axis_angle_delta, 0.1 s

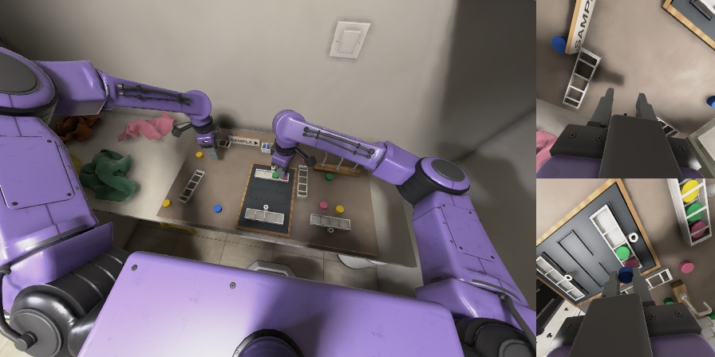R 476 9 91, -1 -1 -100, 93 -36 0, 26. L 532 287 83, 0 0 -100, -95 -30 0, 42. Base. Head 9 59. Camera 118 10 628, 51 8 -86, 15 -99 0

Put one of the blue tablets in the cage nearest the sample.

right position: 0.9 6.3 -0.1; rotation: 0.76 -0.65 -0.05 0.6; gripper: 2.3
left position: 0.9 5.8 -0.4; rotation: 0.24 0.02 0.97 1.1
base: 0.0 0.0 0.0
head: 0.0 -0.1
